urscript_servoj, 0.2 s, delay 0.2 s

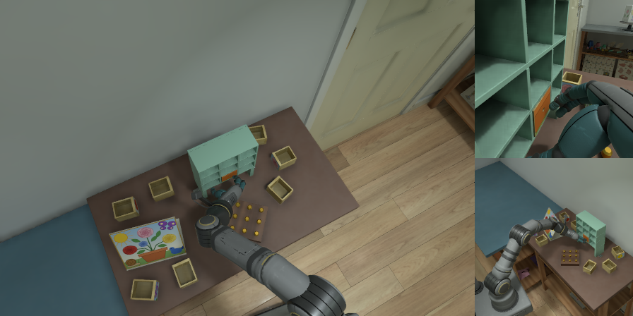R joints -19 43 11 82 106 -59 -12, 630 131 102, 66 8 -74, 13 -99 1, 62, tips 13 2 104, 20 77 105, 6 76 106. Torso joints 493. Base. Camera 290 235 1098, 38 -16 -91, -34 -94 2
servoj([-0.3395, 0.7525, 0.1934, 1.4378, 1.8450, -1.0245, -0.2066])
rq_move(59)
set_thumb([0.013, 0.002, 0.104])
set_index([0.020, 0.077, 0.105])
set_middle([0.006, 0.076, 0.106])
set_torso([0.493])
set_base([0.000, 0.000, 0.0000])

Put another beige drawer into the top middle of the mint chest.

servoj([-0.3406, 0.5087, 0.2207, 1.7137, 1.8688, -1.0414, -0.1547])
set_thumb([0.012, 0.002, 0.104])
set_middle([0.006, 0.077, 0.106])
